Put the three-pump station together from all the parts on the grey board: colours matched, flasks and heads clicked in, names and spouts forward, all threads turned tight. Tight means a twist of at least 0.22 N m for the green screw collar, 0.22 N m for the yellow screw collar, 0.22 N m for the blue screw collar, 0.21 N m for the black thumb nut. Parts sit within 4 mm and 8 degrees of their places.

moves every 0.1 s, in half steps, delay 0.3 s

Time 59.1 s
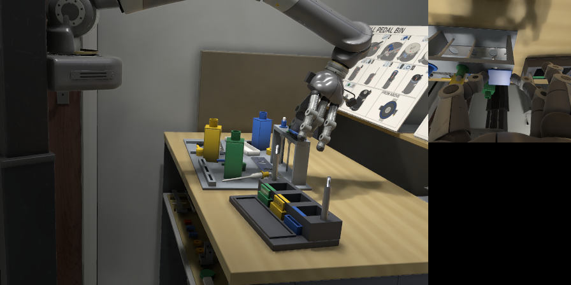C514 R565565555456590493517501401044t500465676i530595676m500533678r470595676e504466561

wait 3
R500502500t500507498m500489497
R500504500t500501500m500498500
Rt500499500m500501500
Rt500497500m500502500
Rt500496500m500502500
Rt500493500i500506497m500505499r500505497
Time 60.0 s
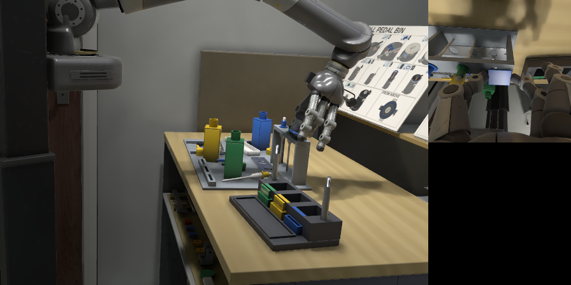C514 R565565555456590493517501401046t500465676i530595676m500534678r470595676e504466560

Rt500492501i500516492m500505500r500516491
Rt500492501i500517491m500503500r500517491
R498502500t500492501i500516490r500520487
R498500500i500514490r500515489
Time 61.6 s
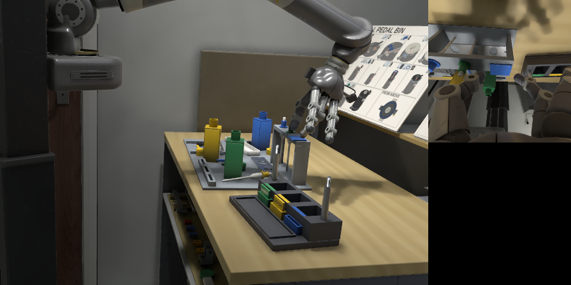C514 R565560555458590493516500401062t500456676i530625657m500542678r470625657e501457561

R429484503498510480500
R426490506498512480500
R419494505499512478500
R411500505499512476500
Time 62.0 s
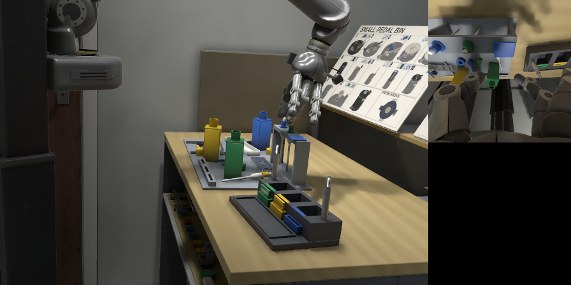C514 R552553556469595494510497401063t500456676i530625657m500542678r470625657e486434564

R409506506498514474500
R413518507501512475500
R427528504502510479500
R457532499499506488500
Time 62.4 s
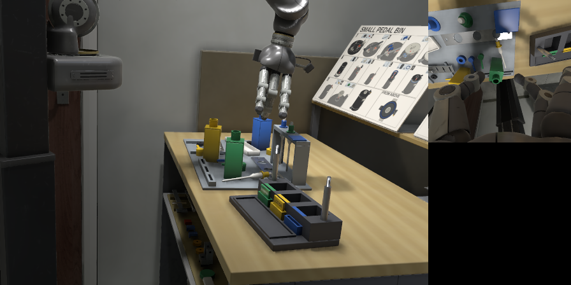C514 R534552557487599496499496400063t500456676i530625657m500542678r470625657e466417564

R484528500499502496500
R498520500
R500508500
R500502500
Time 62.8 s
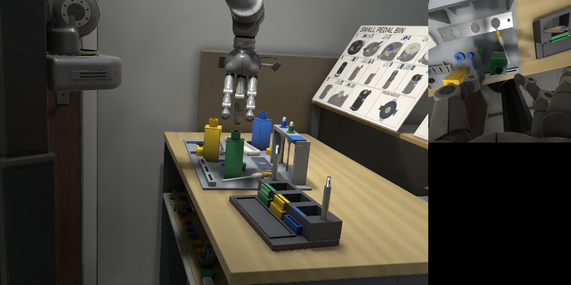C514 R522558558500600497493497400063t500456676i530625657m500542678r470625657e460413564

hold
hold
hold
R500518500
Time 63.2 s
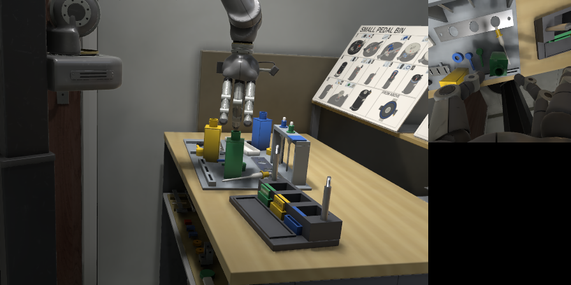C514 R521560558500600497492497400063t500456676i530625657m500542678r470625657e461413564

R500538500
R500552500
R498556500
R498550500
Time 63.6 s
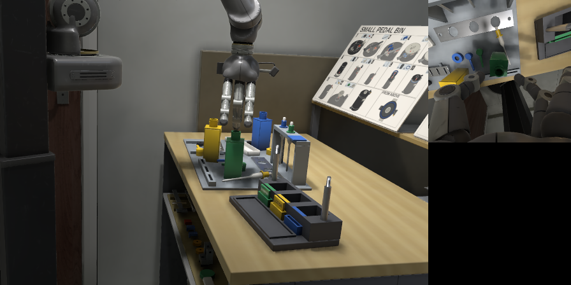C514 R521563558499600497492497400063t500456676i530625657m500542678r470625657e464415565

R500538500
R500522500
R500510500
hold
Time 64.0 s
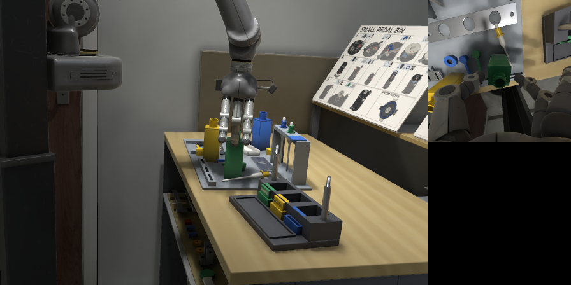C514 R521574558499600497493497400063t500456676i530625657m500542678r470625657e471421566

hold
hold
Rt500505500m500495500
hold
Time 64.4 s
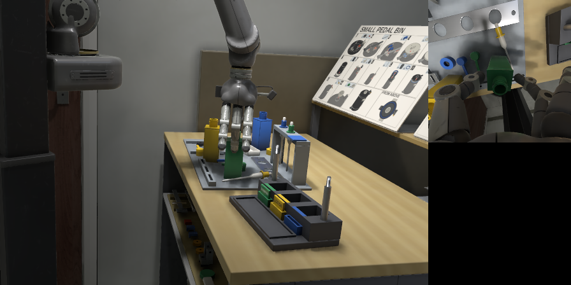C514 R522576558500600497493497400063t500456676i530625657m500542678r470625657e472422566

Rt500505500m500495500
Rt500506500m500495500
Rt500506500m500495500
Rt500506500m500495500
Rt500501500m500499500
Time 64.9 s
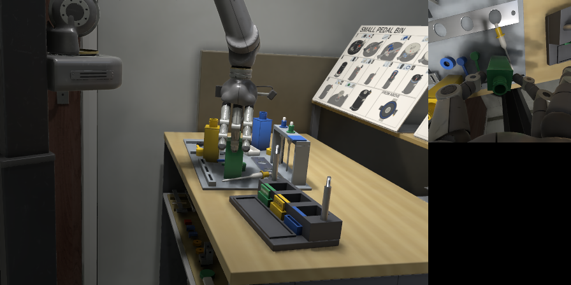C514 R522576558500600497493497400053t500460676i530625657m500537678r470625657e472422566

Rt500505498i500498501m500493498r500498502
Rt500510497i500494505m500485496r500493506
Rt500514496i500493506m500480494r500493506
Ri500492506r500492506
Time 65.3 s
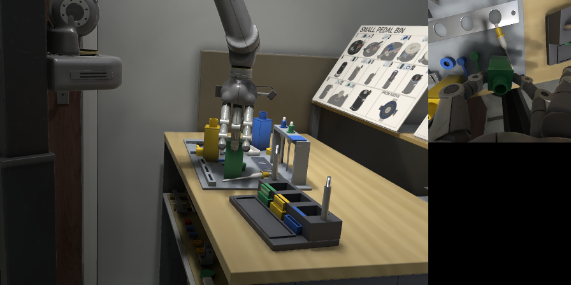C514 R522576558500600497493497400047t500464676i530624658m500534678r470624657e472422566

Ri500492506m500480495r500492506
Ri500492506r500492506
Ri500492505r500492505
Ri500492505r500492505
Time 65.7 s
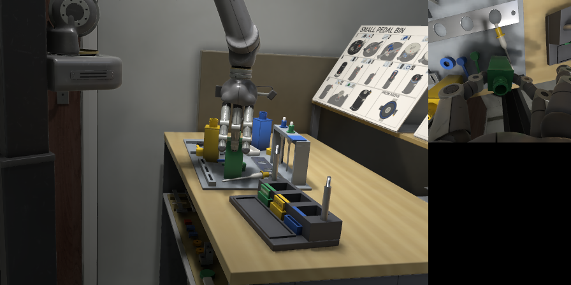C514 R522576558500600497493497400044t500465676i530614665m500533678r470615665e472422566

R500490498i500492505r500492505
R500472498i500492505r500492505e481482490
R506448489500506500500i500493504r500493503
R514428472500520500500
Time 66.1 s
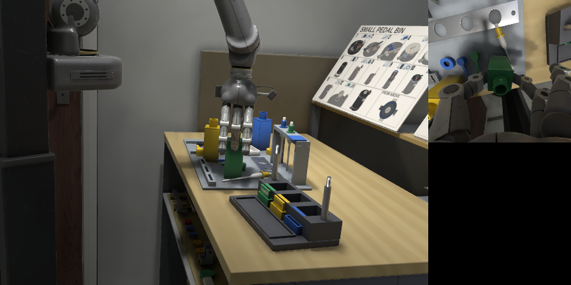C514 R522575558499600497492497400044t500465676i530605671m500533678r470605671e472421566

R525416456500532500500r500497501
R534414439500542500500i500498501r500496502
R540416430502548500500
R543420425500552502500
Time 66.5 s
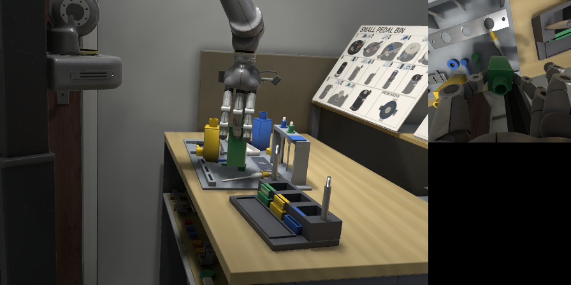C514 R525561552500600497479497402044t500465676i530598675m500533678r470598675e463414563

R543424423500554502500
R544426423500554500500
R544430419500556500500
R547438414498560500500
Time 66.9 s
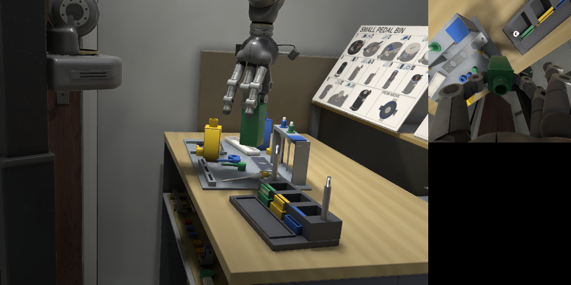C514 R534543536498600498443498418044t500465676i530597676m500533678r470594677e460412559

R545474416498558500500e545526482
R543528425500552502500
R532574442500540500500
R521602465498524500500
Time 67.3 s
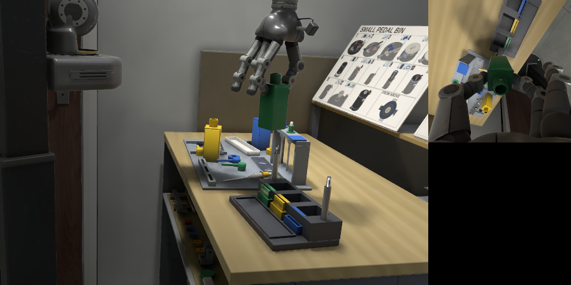C514 R543531518497600499413497451044t500465676i530597676m500533678r470594677e466415556

R509604484498512498500
R503592495
R500572498500500498500
R498548500
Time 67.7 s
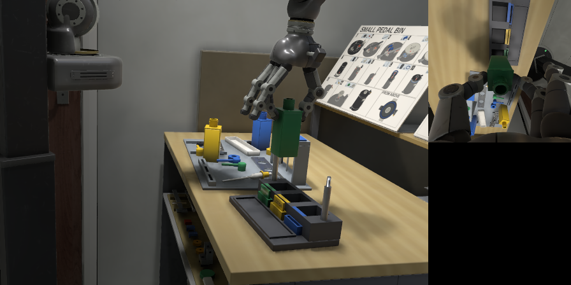C514 R549550509496600499404496471044t500465676i530597676m500533678r470594677e481427553

R498528502
R500512502
R498506500
hold
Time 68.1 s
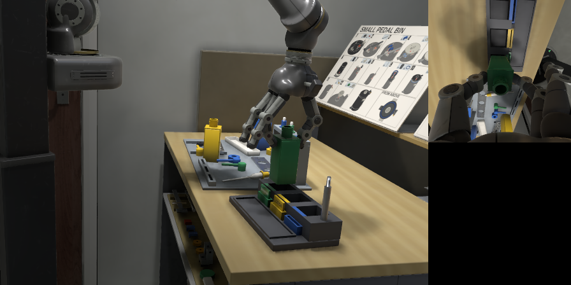C514 R549562509496600499404496471044t500465676i530597676m500533678r470594677e486432553

hold
hold
hold
R502502502498500502500
R502504502
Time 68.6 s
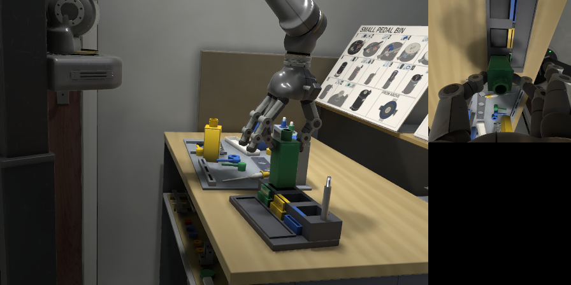C514 R549562509497600499404497471044t500465676i530597676m500533678r470594677e486433553

R500508500
R500508498
R500508498
R500508500
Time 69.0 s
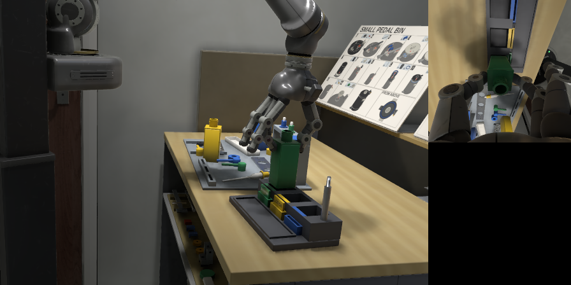C514 R549564509495600499404495471044t500465676i530597676m500533678r470594677e487434553

R500508502
R500506500
R500504500
hold
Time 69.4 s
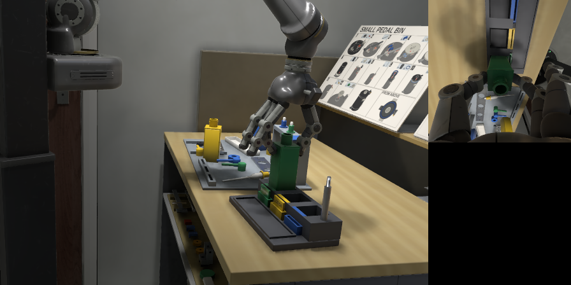C514 R549566509495600499404495471044t500465676i530597676m500533678r470594677e488435553

hold
hold
R500508500t500522493i500501499m500466487r500504498
R500520500t500534487i500502499m500450475
R500526500t500538484i500500499m500445470r500502499
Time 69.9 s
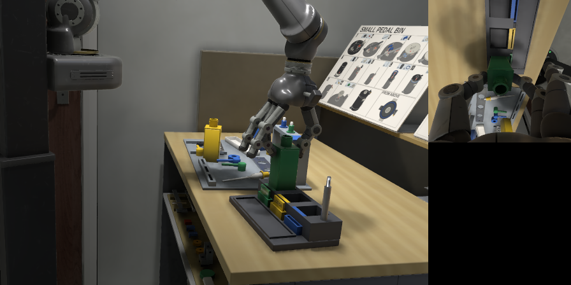C514 R549566509496600499404495471044t500465676i530597676m500533678r470594677e488435553

R498526500t500538484i500498500r500499500
R498524500r500498501
R500520500i500498501m500445470
R500520500
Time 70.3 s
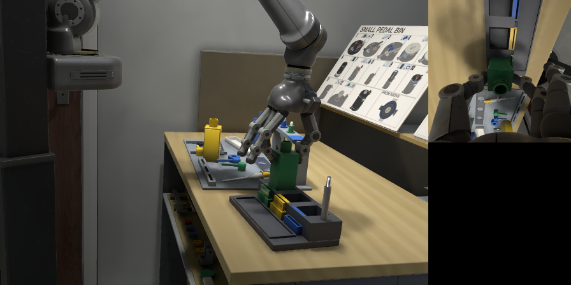C514 R549571509496600499404495471042t500467675i530597675m500532677r470597675e491438553

R498520498
R498524500e508512490
R498532500
R496536501m500445472r500499500
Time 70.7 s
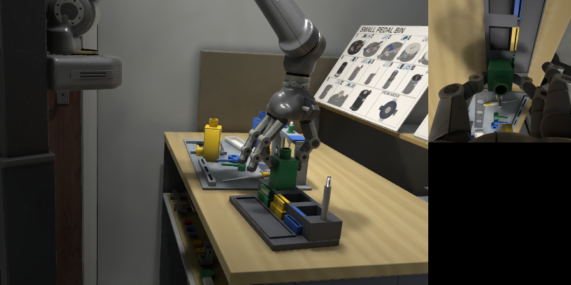C514 R549574509496600499404496471042t500467675i530595676m500533677r470595676e492440552

R496536501
R496526499
R496516499
R496508499
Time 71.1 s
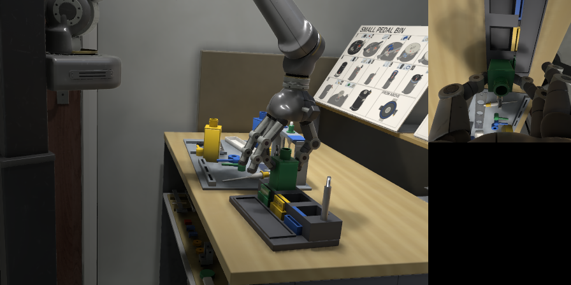C514 R549575509497600498404496471042t500468674i530595676m500534676r470594676e492440551

R496502499
R496502499
hold
hold
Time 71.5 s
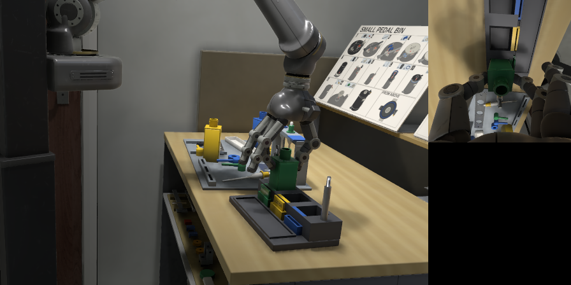C514 R549574509496600499404496471042t500467675i530595676m500533677r470594676e492440552

R500500500500500500500
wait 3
R498500498t500523492m500464487
R496502499t500504499m500493499
Rt500499500m500501500
Rt500498500m500502500
R498504498500500502500t500498500m500503500
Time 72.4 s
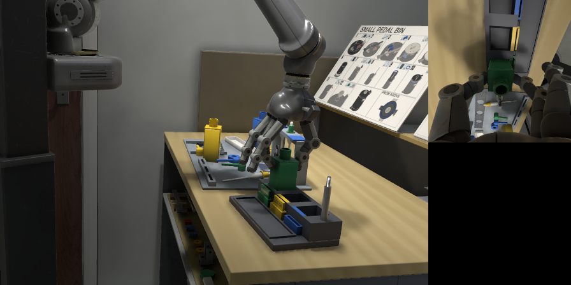C514 R549574509496600499404496471044t500466675i530595676m500533677r470594676e491439552

Rt500495500i500505497m500505500r500506498
Rt500494500i500516492r500518491
Rt500494501i500517491m500503501r500520489
R500496502t500497501i500516490m500502501r500516490
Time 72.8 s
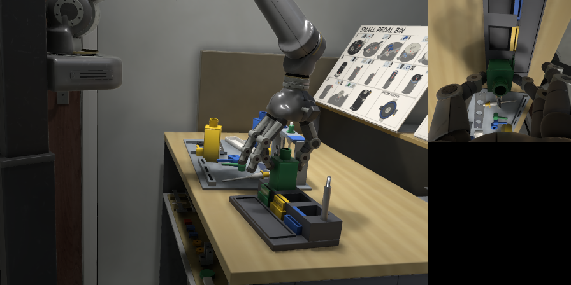C514 R549575509495600499404495471051t500462675i530596676m500537677r470596676e492440552

R502488502i500514489r500510492
R500478500i500512491r500509492
R500476500r500509492
R500480500i500504497r500507493
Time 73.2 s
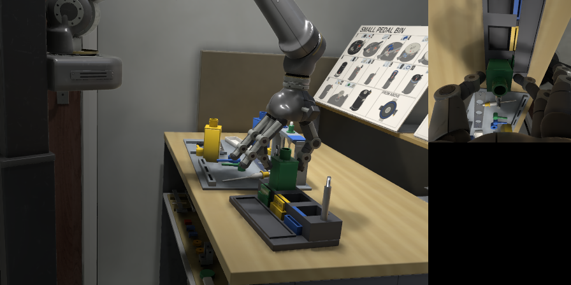C514 R549574509495600499404495471060t500457676i530616664m500540678r470617664e491439552

R500490500r500503497
Rr500505496
Rr500505496
hold
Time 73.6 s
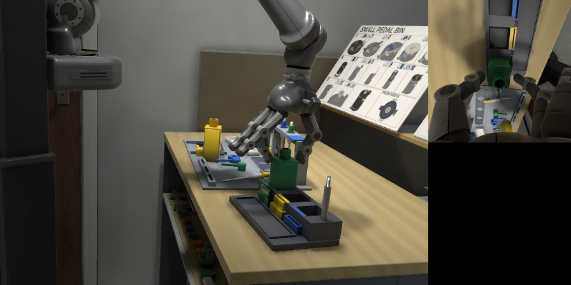C514 R549570509495600499404495471060t500457676i530625657m500540678r470619662e490437552

Rr500503497
Rt500493503m500507502r500502498
Rt500476505m500523504
Rt500461503m500539502
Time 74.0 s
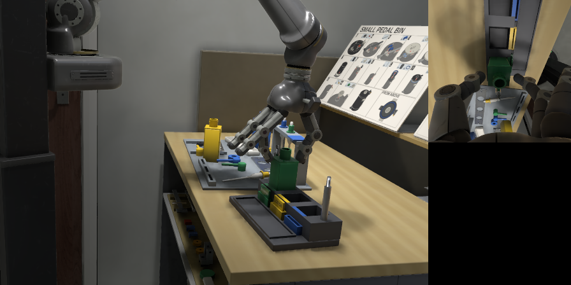C514 R549570509495600499404495471060t500457676i530625657m500540678r470624658e490437552

Rt500460498m500540498
Rt500472495m500527495
Rt500485495
Rt500493497
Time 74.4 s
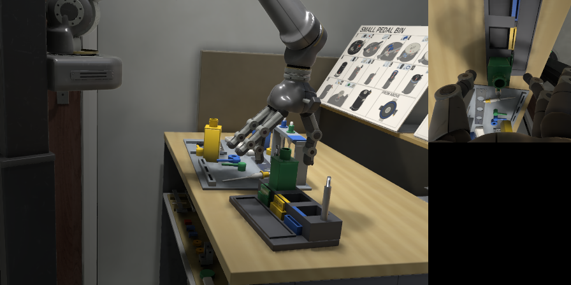C514 R549570509495600499404495471132t500422680i530625657m500578682r470625657e490437552

hold
R500496500t500502499m500495500
R500480500t500511500m500487501
R500458502500496498500t500512500m500487500
